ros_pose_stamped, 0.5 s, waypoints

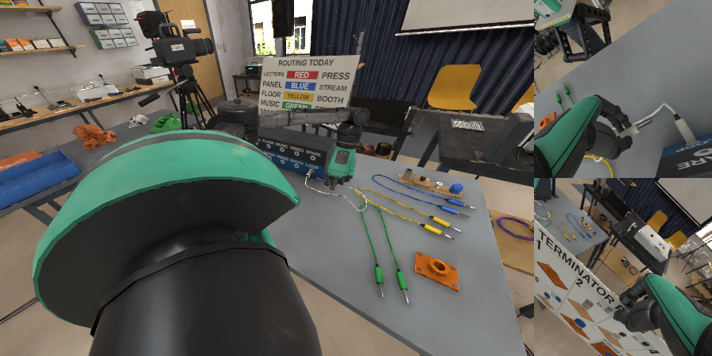R 582 -330 373, -6 0 -100, 71 70 -4, 0, tips 16 40 125, 21 53 126, 6 51 123, -12 48 122, -27 48 108. L 421 456 58, 19 23 -95, 70 65 29, 9, tips 15 -34 124, 24 -58 125, 6 -59 125, -10 -42 56, -22 -42 51. Base. Head 69 37. Camera 71 80 480, 23 74 -63, 93 -36 -9
right_pose: {position: {x: 0.5816, y: -0.3303, z: 0.3725}, orientation: {x: -0.386, y: -0.922, z: 0.012, w: 0.029}}
right_gripper: {position: 0.0000}
right_thumb: {thumb_x: 0.0158, thumb_y: 0.0401, thumb_z: 0.1245}
right_index: {index_x: 0.0210, index_y: 0.0527, index_z: 0.1262}
right_middle: {middle_x: 0.0059, middle_y: 0.0509, middle_z: 0.1227}
right_ring: {ring_x: -0.0121, ring_y: 0.0479, ring_z: 0.1215}
right_little: {little_x: -0.0269, little_y: 0.0481, little_z: 0.1082}
left_pose: {position: {x: 0.4213, y: 0.4562, z: 0.0582}, orientation: {x: 0.394, y: 0.907, z: 0.145, w: 0.040}}
left_gripper: {position: 0.0093}
left_thumb: {thumb_x: 0.0145, thumb_y: -0.0341, thumb_z: 0.1243}
left_index: {index_x: 0.0241, index_y: -0.0578, index_z: 0.1254}
left_middle: {middle_x: 0.0058, middle_y: -0.0591, middle_z: 0.1249}
left_ring: {ring_x: -0.0101, ring_y: -0.0424, ring_z: 0.0560}
left_little: {little_x: -0.0218, little_y: -0.0418, little_z: 0.0507}
base: {forward: 0.0000, left: 0.0000, turn_left: 0.000}
head: {pan: 1.204, tilt: 0.652}

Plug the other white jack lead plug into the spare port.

right_pose: {position: {x: 0.5816, y: -0.3298, z: 0.3738}, orientation: {x: -0.385, y: -0.922, z: 0.014, w: 0.030}}
right_thumb: {thumb_x: 0.0155, thumb_y: 0.0731, thumb_z: 0.1076}
right_index: {index_x: 0.0185, index_y: 0.0286, index_z: 0.1142}
right_middle: {middle_x: 0.0050, middle_y: 0.0408, middle_z: 0.1167}
right_ring: {ring_x: -0.0116, ring_y: 0.0436, ring_z: 0.1197}
right_little: {little_x: -0.0273, little_y: 0.0492, little_z: 0.1096}
left_pose: {position: {x: 0.4217, y: 0.4569, z: 0.0584}, orientation: {x: 0.382, y: 0.911, z: 0.148, w: 0.040}}
left_gripper: {position: 0.0000}
left_thumb: {thumb_x: 0.0169, thumb_y: -0.0548, thumb_z: 0.1167}
left_index: {index_x: 0.0218, index_y: -0.0467, index_z: 0.1213}
left_middle: {middle_x: 0.0054, middle_y: -0.0510, middle_z: 0.1213}
left_ring: {ring_x: -0.0105, ring_y: -0.0419, ring_z: 0.0566}
left_little: {little_x: -0.0214, little_y: -0.0418, little_z: 0.0507}
base: {forward: 0.0001, left: 0.0000, turn_left: -0.001}
head: {pan: 1.203, tilt: 0.651}
